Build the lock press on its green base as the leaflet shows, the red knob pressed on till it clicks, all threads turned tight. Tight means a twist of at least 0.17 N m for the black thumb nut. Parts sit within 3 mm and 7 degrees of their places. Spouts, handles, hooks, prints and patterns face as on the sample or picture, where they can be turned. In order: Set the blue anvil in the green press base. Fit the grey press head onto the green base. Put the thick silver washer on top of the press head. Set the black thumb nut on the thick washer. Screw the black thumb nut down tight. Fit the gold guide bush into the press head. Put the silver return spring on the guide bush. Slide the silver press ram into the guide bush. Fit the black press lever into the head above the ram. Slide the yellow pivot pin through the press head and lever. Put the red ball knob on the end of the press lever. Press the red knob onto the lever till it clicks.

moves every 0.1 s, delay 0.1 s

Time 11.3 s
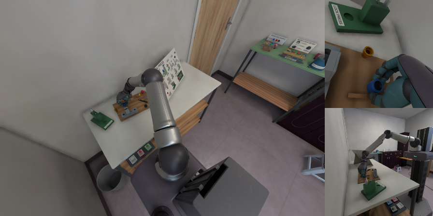C554 R420696406500600500401500484021t515529624i524565625m506563624r490540562l479540556e489591358

R500492499t501509498i499493498r500500497l500500498
R500487499t501508498i499494498m500497499l500500498
R501483500t501507499i499496499m500498500r500501497l500500498
R501485500t501506499m500499500l500501498
R501490500t501505499
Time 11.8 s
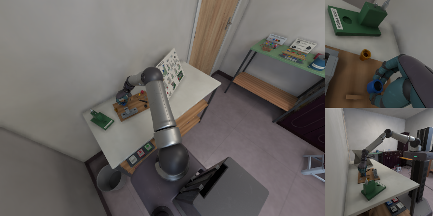C554 R420692406500600500401500484021t515528624i524565625m506563625r490540559l479540553e490589357

Ri499496499r500501499l500501499
Rt501504499m500499499r500501500
Rt501503499i500497499l500500501
Rm500500499r500500502
R499496496500503500500t501505499i500496499l501500502
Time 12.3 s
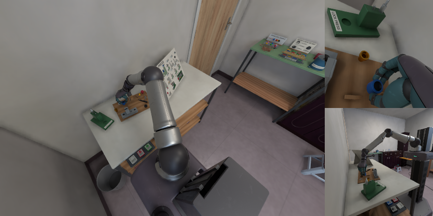C554 R420690406500600500401500484022t515527624i524565625m506564624r490542558l478541553e490587357

R496492492500508500500t501509498i499495499m500498500l501500501
R492490487500513500500t502513497i498493498m500495499r499501499l500500499
R488490483501518500500t502513497i498492498r499501498
R486491480501521500500t501512497i499491498r500501497l500501498
R486492479501523500500t501510498i499493499
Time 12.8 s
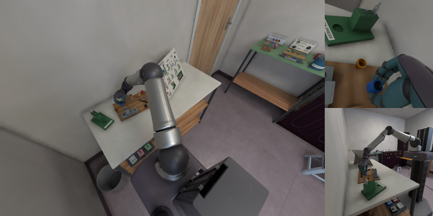C554 R417688402500600500400500500021t516529624i524565625m506563625r490542558l478541553e489581354

R486494479501523500500t500508498i499494499m500497499r500501498l500501499
R486495479501523500500t500506499i499495499m500498500
R486495479500523500500t500504499i499496499m500499500r500500501
R486496478500523500500t501503499m500499500r500499502l501499502
R485496479500523500500i500497499m500500499r500499503l501498503
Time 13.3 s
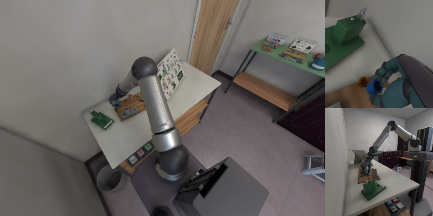C554 R410685393500600501407500538022t515527624i524565626m506563625r490542557l478542552e482569345

R485496479501523499500t501502500r500499503l501498503
R486497479501523499500t500502500i500498499m500501500r500499503l500499503
R486497479501523499500t500504499i499497499m500499500
R486498479501523500500t500505499
R486498479500523500500l501500500
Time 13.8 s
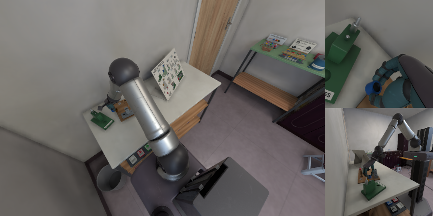C554 R403685384502600501426501567023t515527624i524565625m506564625r490541561l478540556e464563329

R487499479500523499500t501505499i500496499m500497499r500500499
R487499479500523499500t501506499l501500499
R486498479501522499500e431537399
R485497480501522500500
R484497480501522500500t500505499i499497499m500498499
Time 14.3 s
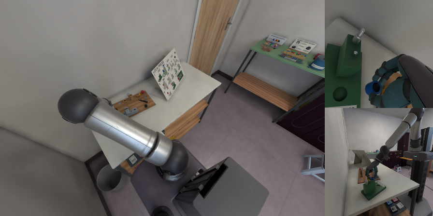C554 R398685376503600500450502587022t515527624i524564625m506564625r490541560l479540555e441568301

R484499480501523500500t500504499
R485501480501523499500t500503500i499498500m500499500r500500501
R485503480501524499500t500503499l500500501
R488506482501522499500t500505499
R491509485501518500500t500504499
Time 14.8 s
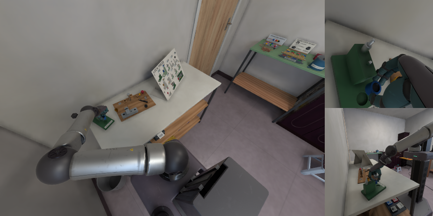C554 R391686367503600500486501599023t515527624i523566626m506564625r490541561l479540556e425599265

R492510489501511500500t500502499r500500501
R494507492500505500500l500500501
Rt499501500i501496499m500499499r500500501
R498503497t500500501i501498499m500502500r500499503l500499504
Rt500500501i501497499l501499503
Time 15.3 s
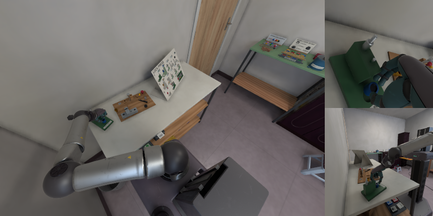C554 R389688365504600501497499600022t515529624i523567626m506563625r490541563l478539557e425607261

R499502498499499501500i502496499r500499503l500500502
Rl500500501
hold
R500503497500499500500i501495499
R502505495503499499500
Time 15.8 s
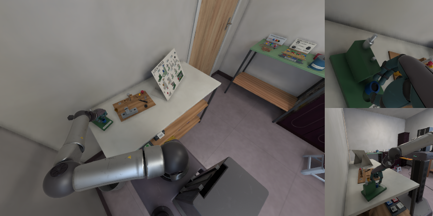C554 R389689365503600501497499600022t515529625i524567625m506565625r490540566l478539560e424607260

R505508493505499498500i500494499
R506509492505498498500e503517483
R505509493504498498500e502515488
R504510496e501511494
R503512498
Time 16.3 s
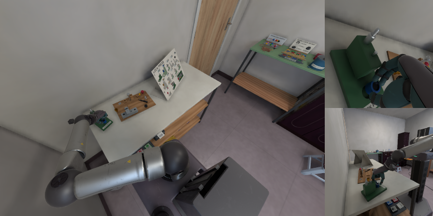C554 R390690363505600508496492600019t515529625i524563625m506563623r490540566l478539560e425612256

R503515499m500504503
R503515499i500500501m500506505
Ri500502501m501507506
Ri500503501m501509506
Ri500504501m501510507
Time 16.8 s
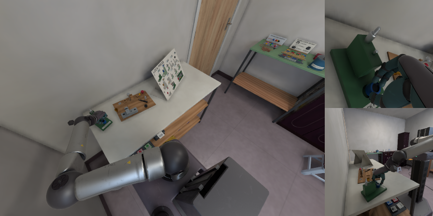C554 R389691363505599510495491599017t515529625i524561625m506560622r490540566l478539560e425613255

Ri500505501m501511507
Rm501512508
R506513500i500503501m500512508
R506510500i500502501m500513509
R506507500m500514508
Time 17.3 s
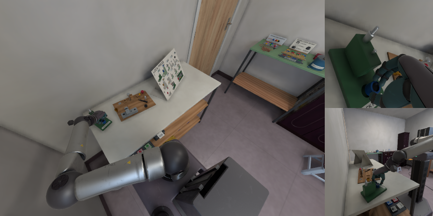C554 R389690363506599510494491599020t515529625i524566626m506561623r490540566l478539560e425613255

R506504500i500499500m500515508
R505504500i500498499m500515506
Rm500514505
hold
Rm500508503
